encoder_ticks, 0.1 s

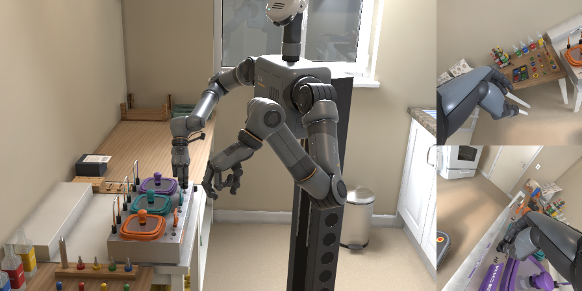R joints 10 70 -44 130 68 -40 -22, 401 -140 993, 1 8 -100, 34 94 8, 5, tips 16 36 123, 24 58 125, 6 57 124, -14 42 56. L joints 6 37 29 130 46 -106 7, 455 436 1240, 0 -1 -100, -100 -1 0, 36, tips 17 -20 124, 26 -73 124, 6 -73 124, -13 -40 67. Torso joints 844. Base. Camera 819 1409 1767, -31 -88 -36, -94 34 1
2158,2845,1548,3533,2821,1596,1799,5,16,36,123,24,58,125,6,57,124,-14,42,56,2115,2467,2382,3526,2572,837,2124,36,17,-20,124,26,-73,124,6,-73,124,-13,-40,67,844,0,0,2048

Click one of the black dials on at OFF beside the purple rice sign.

2157,2838,1542,3523,2816,1599,1793,0,23,75,100,22,35,113,6,37,113,-13,42,56,2115,2467,2382,3526,2572,837,2124,37,16,-21,124,26,-73,124,6,-74,124,-13,-40,67,844,0,0,2048
